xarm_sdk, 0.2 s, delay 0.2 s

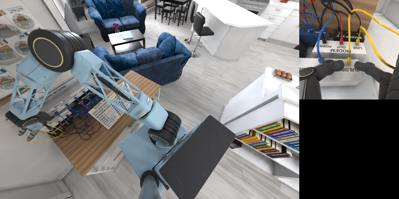R 689 567 1102, 46 21 -86, -30 95 6, 23, tips 0 -24 157, 30 124 158, 0 23 159, -30 125 157. Base. Camera -6 158 1809, 41 -35 -84, -65 -76 0
arm.set_servo_cartesian([688.7, 567.5, 1101.9, 175.8, 30.2, -164.4])
arm.set_gripper_position(129)
arm.move_thumb(0.0, -23.8, 157.2)
arm.move_index(30.3, 123.9, 157.8)
arm.move_middle(0.0, 22.6, 159.3)
arm.move_ring(-30.3, 125.2, 156.6)
base.move(0.0, 0.0, 0.0)

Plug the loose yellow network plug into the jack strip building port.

arm.set_servo_cartesian([644.1, 533.0, 1153.1, 176.1, 31.6, -164.1])
arm.set_gripper_position(122)
arm.move_thumb(0.0, -23.9, 157.6)
arm.move_index(30.3, 124.2, 157.8)
arm.move_middle(0.0, 21.5, 160.1)
arm.move_ring(-30.3, 125.1, 156.7)
base.move(-0.1, 0.0, 0.0)
